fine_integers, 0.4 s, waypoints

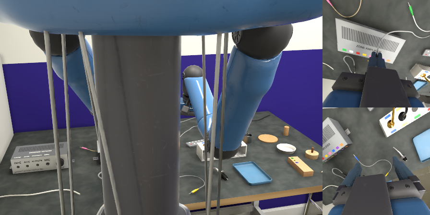R 555 -52 175, 17 5 -98, 1 -100 -5, 94. L 652 193 137, 0 0 -100, 43 -90 0, 6. Base. Camera -632 -105 688, 93 13 -34, 13 -99 0
55462,-5242,17515,-30805,-15,-2600,9400,65164,19276,13688,-30633,-6922,-32,571,0,0,0

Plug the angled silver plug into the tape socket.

55574,-5363,17437,-30791,-14,-2576,9400,65274,19158,13634,-30613,-6918,-16,0,-648,1026,1
